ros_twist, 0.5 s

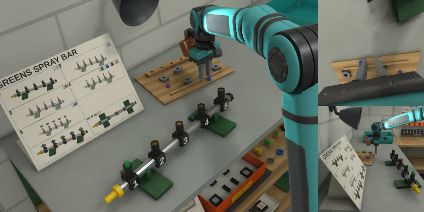R 774 -174 66, 1 1 -100, -15 99 0, 22. Base. Camera -133 447 782, 72 -33 -61, -49 -87 -10

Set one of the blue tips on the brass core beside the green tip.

twist: {linear: {x: 0.026, y: -0.043, z: -0.026}, angular: {x: 0.00, y: 0.02, z: -0.03}}
gripper: {position: 0.022}
cmd_vel: {linear: {x: 0.000, y: 0.000}, angular: {z: 0.000}}
